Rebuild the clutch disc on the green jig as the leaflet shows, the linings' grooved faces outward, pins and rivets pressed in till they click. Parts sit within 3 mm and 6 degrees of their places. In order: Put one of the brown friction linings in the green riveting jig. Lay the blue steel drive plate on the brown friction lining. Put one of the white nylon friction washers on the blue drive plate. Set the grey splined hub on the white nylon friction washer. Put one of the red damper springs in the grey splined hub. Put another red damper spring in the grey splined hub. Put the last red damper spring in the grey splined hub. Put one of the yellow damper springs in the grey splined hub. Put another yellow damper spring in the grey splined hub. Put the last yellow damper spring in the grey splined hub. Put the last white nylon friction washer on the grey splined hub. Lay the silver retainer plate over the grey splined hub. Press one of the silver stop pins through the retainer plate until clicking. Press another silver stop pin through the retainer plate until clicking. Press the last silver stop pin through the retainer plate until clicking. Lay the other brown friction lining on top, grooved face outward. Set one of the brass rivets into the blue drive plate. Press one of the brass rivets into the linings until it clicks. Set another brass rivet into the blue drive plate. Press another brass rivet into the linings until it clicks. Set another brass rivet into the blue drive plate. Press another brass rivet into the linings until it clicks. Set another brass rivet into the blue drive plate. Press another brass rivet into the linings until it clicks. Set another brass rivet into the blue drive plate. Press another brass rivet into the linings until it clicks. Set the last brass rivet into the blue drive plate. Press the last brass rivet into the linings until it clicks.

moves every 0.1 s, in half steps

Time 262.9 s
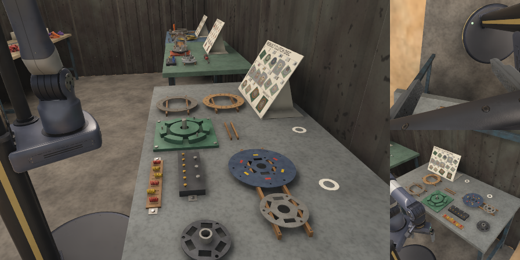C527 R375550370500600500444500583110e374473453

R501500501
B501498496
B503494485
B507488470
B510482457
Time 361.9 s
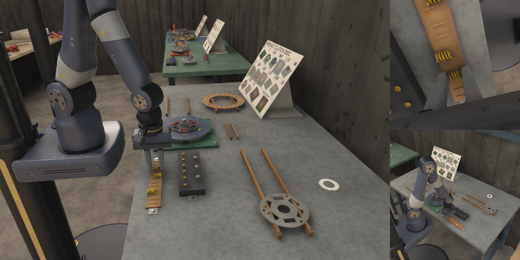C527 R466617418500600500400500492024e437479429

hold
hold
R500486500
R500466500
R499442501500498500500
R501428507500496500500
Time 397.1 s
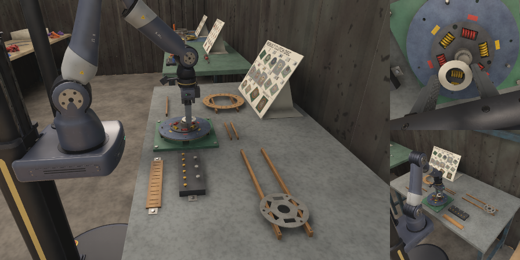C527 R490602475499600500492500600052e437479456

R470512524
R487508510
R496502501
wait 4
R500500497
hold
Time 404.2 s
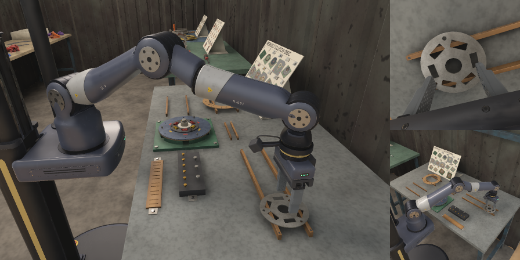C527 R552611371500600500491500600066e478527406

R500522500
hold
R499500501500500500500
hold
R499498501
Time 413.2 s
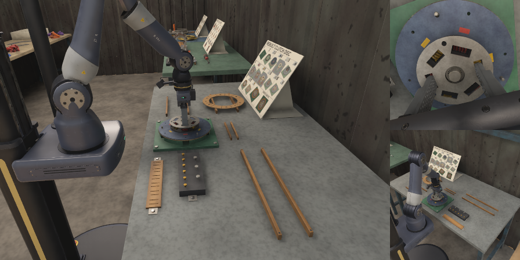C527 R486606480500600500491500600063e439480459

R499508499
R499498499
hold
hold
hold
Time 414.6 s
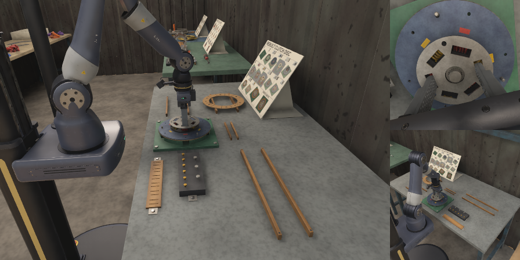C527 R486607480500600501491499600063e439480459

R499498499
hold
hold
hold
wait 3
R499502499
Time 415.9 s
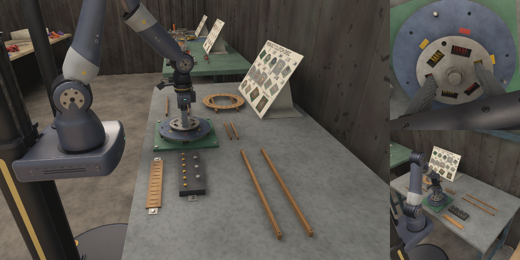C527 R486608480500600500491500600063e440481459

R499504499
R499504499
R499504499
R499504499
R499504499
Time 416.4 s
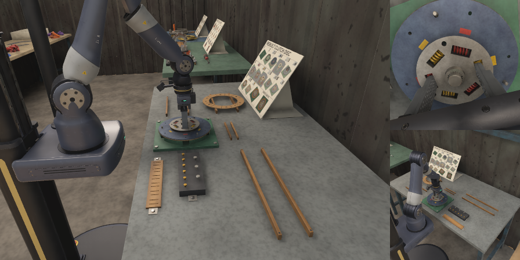C527 R486609480500600500491500600063e441481460

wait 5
R499504501
R500504500
R501504499
R501504496
hold
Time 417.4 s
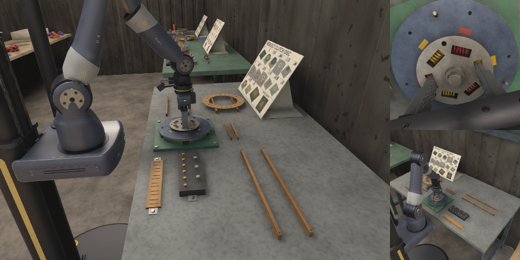C527 R486609480500600500491500600063e441481460

R499504496
hold
R496504496
hold
R494504497
R496504499
R496504501
hold
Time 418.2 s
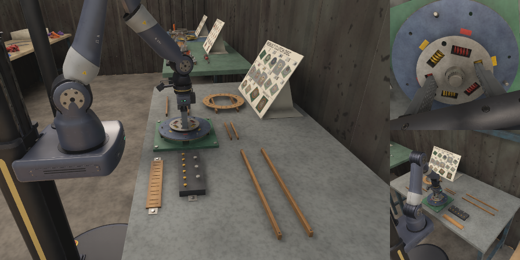C527 R486609480500600500491500600063e441481460

R497504503
R500504503
R501504504
R503504503
R503504500
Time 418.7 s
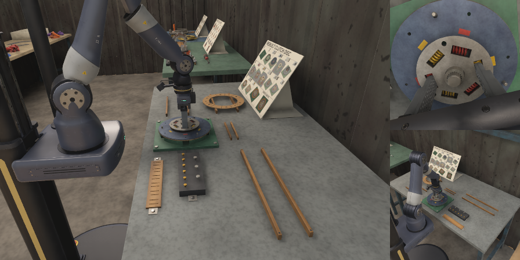C527 R486609480500600500491500600063e441481460

R504504499
R507504499
R506504497
hold
R506504494
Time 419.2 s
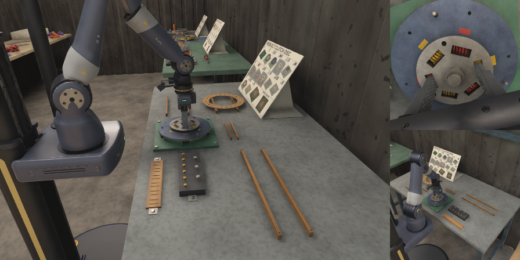C527 R486609480499600500491500600063e441481460

hold
R504504493
hold
R500504494
R497504497
R497504500
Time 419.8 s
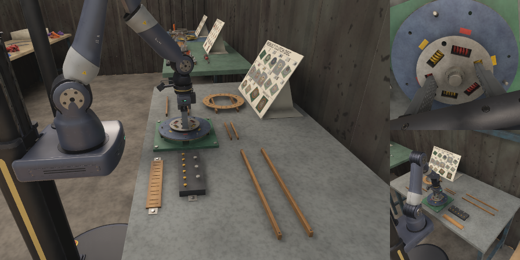C527 R486609480500600500491500600063e441481460

R496504501
R496504501
R496504501
hold
hold
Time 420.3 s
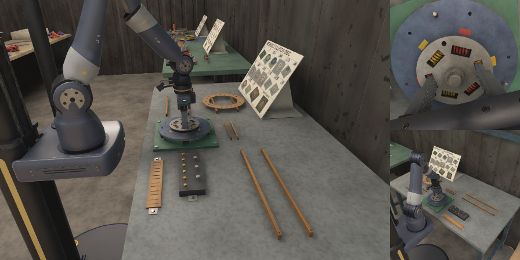C527 R486609480500600500491500600063e441481460

R497504500501498501500
R494504500
R493504499
R493504501
hold
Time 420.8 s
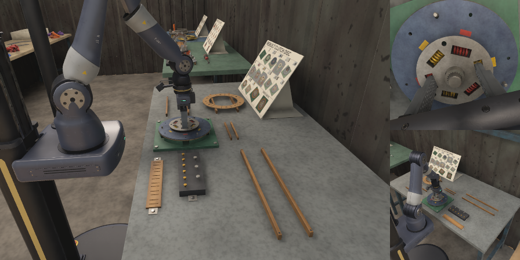C527 R486609480500600500490500599063e441481460

R493504501
R493504504
R493504507
hold
R494504506
R497506503500500500500
R497504500
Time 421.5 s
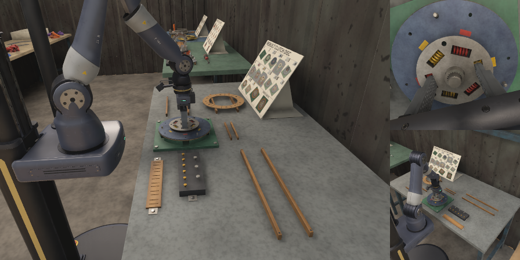C527 R486609480500600500490500599063e441481460

R499504499499502499500
R500502497
R500498497
R501498496500498500500
R500500497
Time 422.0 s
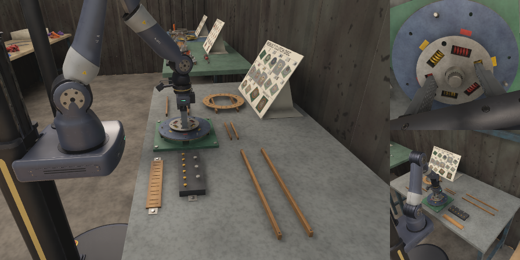C527 R486609480501600499490501599063e440481460

R500502497
R499504499
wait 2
R501504499
R503504500
hold
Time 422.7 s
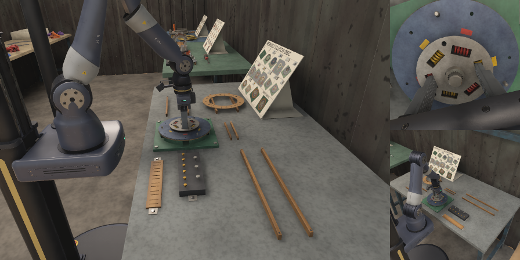C527 R486609480500600500489500599063e441481460

R504504499499500499500
R507504499
R507504496
hold
R507504493
R509504492
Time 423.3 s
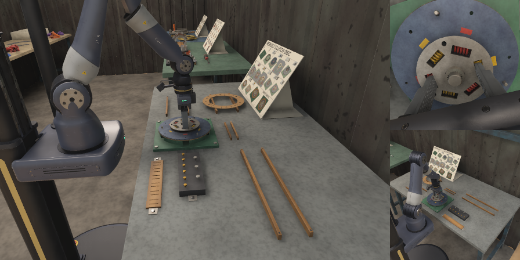C527 R486609480500600500489500599063e441481460

R507504493
R503504494
R500504497
R497504500
R496504501499498499500
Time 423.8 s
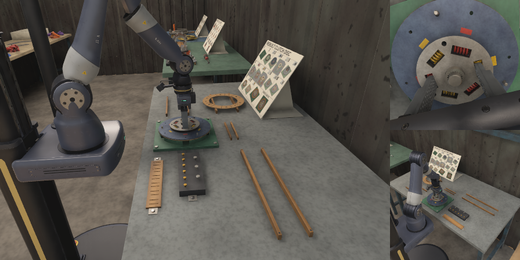C527 R486609480501600500489500599063e441481460

hold
R494504500
R496504499
R497504497499502501500
hold
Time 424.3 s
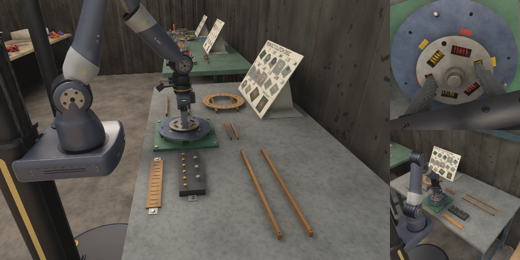C527 R486609480501600500489500599063e441481460

R496504499
hold
R494504500
hold
R496504499499502499500
R496504499500504500500
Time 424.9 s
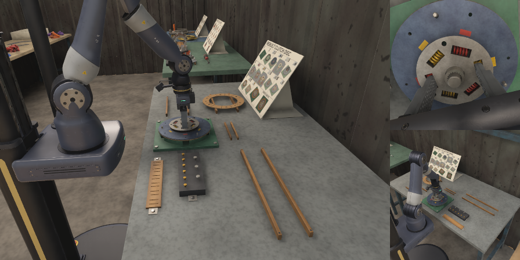C527 R486609480501600500490500599063e440481460

R494504500499500501500
R496504501499494501500
hold
R494506500
R494504500499504501500
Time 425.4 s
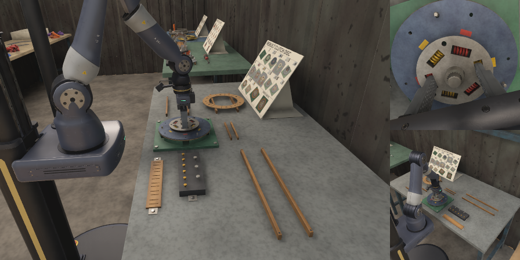C527 R486609480501600500488500599063e440481460

R496504501499506501500
hold
R496504501500496500500
R496504501500492500500
R494504500499496501500
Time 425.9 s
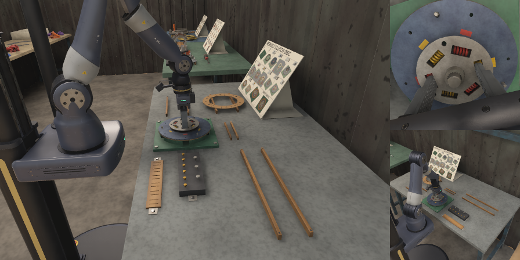C527 R486609480501600500488500599063e440481460

R496504501499504501500
R494506500500508500500
R496504499
R494504500499498501500
R494504500499492501500
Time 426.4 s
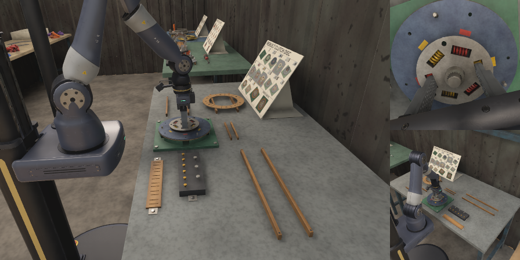C527 R486609480501600500490500600063e440481460

R493504499
R492504500499502501500
R492506500499506501500
R493506501499506501500
R493504501499500501500
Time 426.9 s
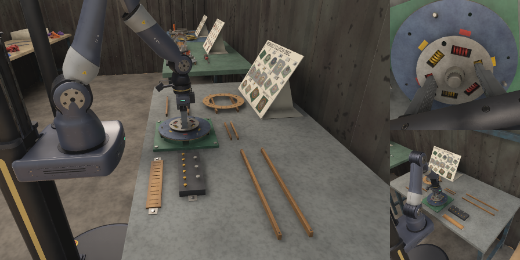C527 R486609480502600500490500600063e440481460

R491504503499496501500
R491504503499496501500
R494506503499496501500
R496506501
R497504500
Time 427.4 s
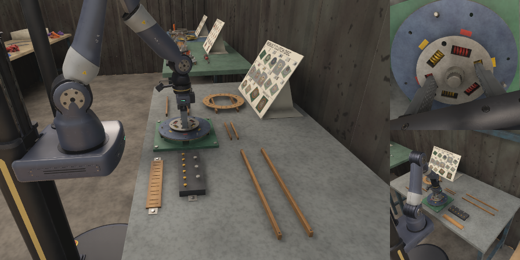C527 R486609480502600500488501599063e440481460

R497504500500500500500
hold
R497502500500502500500
R499500501500506500500
R499498501500508500500
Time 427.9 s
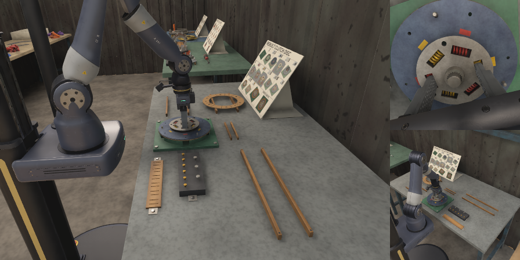C527 R486609480502600500490500599063e440481460

hold
R499500499501496501500
R499504499
R500506500500498500500
R501506499501498499500
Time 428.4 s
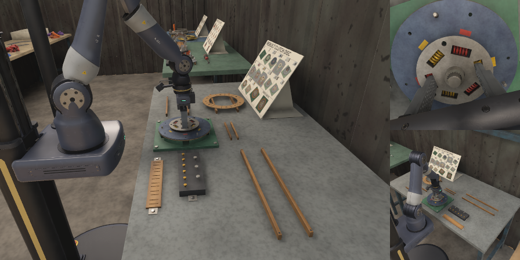C527 R486609480501600500490500599063e441481460

R500504497
R499504496500500500500
R497504497500506500500
hold
R497504497500500500500
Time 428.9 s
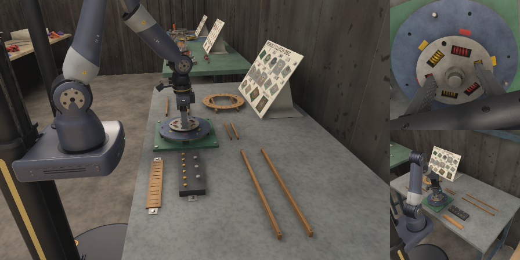C527 R486609480501600500492500600063e440481460

R494504497500494500500
R493504499500494500500
R493504501
R494504503501504501500
R494504503501508501500
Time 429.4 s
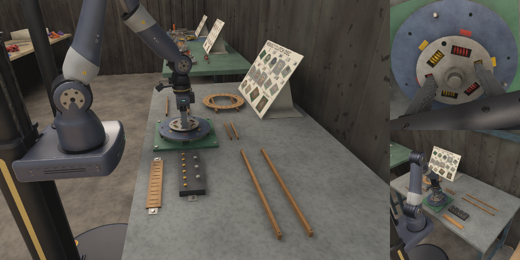C527 R486609480502600500491500600063e440481460

R494506503501504501500
R493506504501496501500
R494504506501492501500
hold
R497504506501500501500
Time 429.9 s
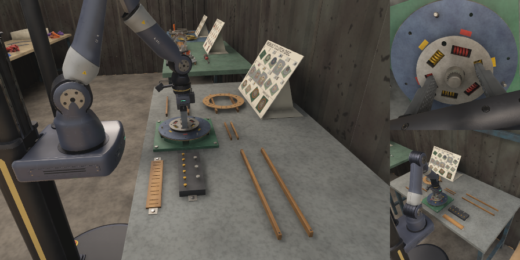C527 R486609480502600500489500599063e440481460

R497504503501504501500
R499504499500504500500
R500504497
R500504494
R500504494500500500500
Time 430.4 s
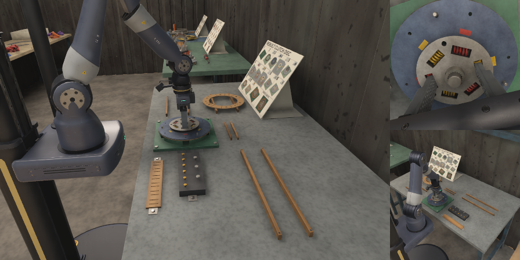C527 R486609480501600500490500600063e440481460

R500504497500498500500
R500504497
R500504497500500500500
R500504497500504500500
R500504497500506500500
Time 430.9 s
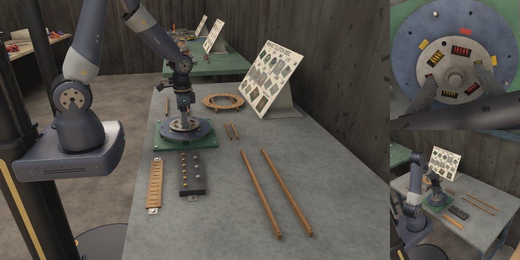C527 R486609480501600500491500600063e440481460

R501504496500500500500
R501504496500494500500
R501504496501494499500
R500504494501500499500
R501504493501506499500
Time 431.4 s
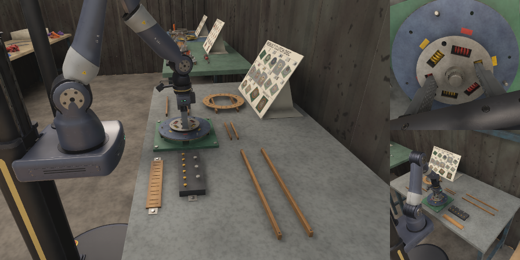C527 R486609480501600500490500599063e441481459

R503504492500506500500
R501504490500502500500
R500504489501496499500
R499502490500494497500
R499500493
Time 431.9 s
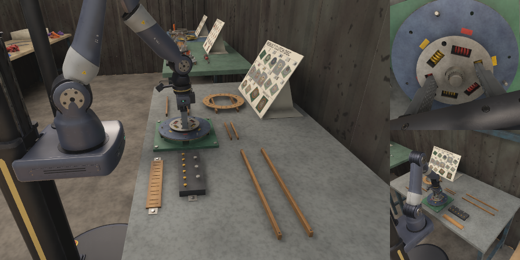C527 R486609480502600501489499599063e440481459

R497498497499500501500
R496500501499502501500
R497502503
R499504501500502500500
hold
